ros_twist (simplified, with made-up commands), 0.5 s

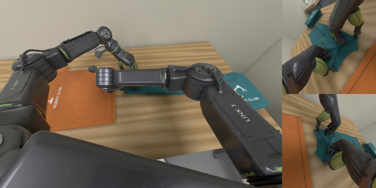R 408 164 17, 1 0 -100, 94 -35 1, 28, tips 15 25 125, 21 68 125, 4 68 125, -13 69 122, -28 71 110. L 522 199 17, 0 -1 -100, 6 100 0, 27, tips 15 -25 124, 21 -68 125, 4 -68 125, -13 -69 122, -28 -71 109. Base. Head 13 57. Camera 90 19 494, 53 12 -84, 23 -97 0

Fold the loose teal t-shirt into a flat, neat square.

right_twist: {linear: {x: -0.008, y: 0.003, z: 0.000}, angular: {x: 0.00, y: 0.00, z: 0.00}}
right_gripper: {position: 0.011}
right_thumb: {thumb_x: 0.000, thumb_y: 0.019, thumb_z: -0.001}
right_index: {index_x: 0.000, index_y: -0.021, index_z: -0.001}
right_middle: {middle_x: 0.000, middle_y: -0.018, middle_z: 0.001}
right_ring: {ring_x: 0.000, ring_y: -0.019, ring_z: 0.000}
right_little: {little_x: 0.000, little_y: -0.020, little_z: 0.000}
left_twist: {linear: {x: 0.001, y: 0.005, z: 0.001}, angular: {x: 0.00, y: 0.00, z: 0.00}}
left_gripper: {position: 0.015}
left_thumb: {thumb_x: 0.000, thumb_y: -0.014, thumb_z: 0.000}
left_index: {index_x: 0.000, index_y: 0.012, index_z: -0.001}
left_middle: {middle_x: 0.000, middle_y: 0.012, middle_z: 0.000}
left_ring: {ring_x: 0.000, ring_y: 0.021, ring_z: 0.000}
left_little: {little_x: 0.000, little_y: 0.020, little_z: 0.000}
cmd_vel: {linear: {x: 0.000, y: 0.000}, angular: {z: 0.000}}
head: {pan: 0.00, tilt: 0.00}
